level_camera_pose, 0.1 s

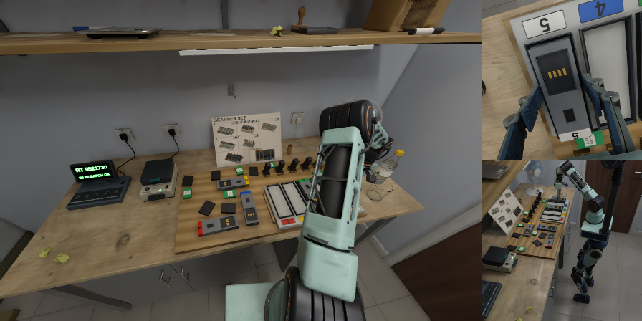R 500 623 492, -1 100 2, -98 0 -20, 67. Base. Camera 703, 0 67 75, 100 0 0
R625656373499600502402500480067 B500500500

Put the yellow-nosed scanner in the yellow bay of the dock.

R625653373499600502402500480067
